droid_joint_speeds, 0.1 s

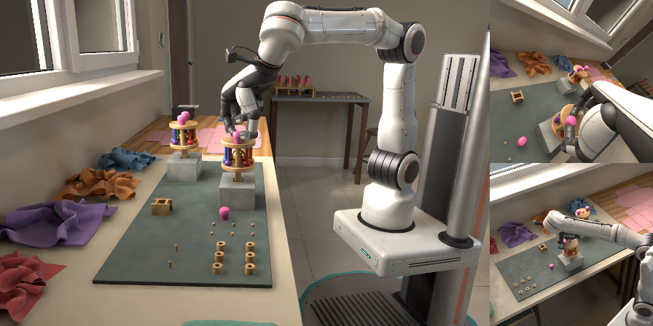R joints -23 1 91 -73 111 59, 547 56 189, 0 0 -100, 31 -95 0, 9, tips 24 44 154, 26 85 157, 9 64 90, -15 60 80, -31 59 73. Torso joints 244. Base. Camera 745 937 410, -23 -93 -30, -97 23 1

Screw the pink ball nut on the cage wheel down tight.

[0.01, 0.01, -0.03, -0.01, 0.01, -0.02, 0.95, -0.010, -0.019, 0.009, 0.000, 0.020, 0.009, 0.000, 0.000, 0.000, 0.000, 0.000, 0.000, 0.000, 0.000, 0.000, 0.000, 0.000, 0.000, 0.00]
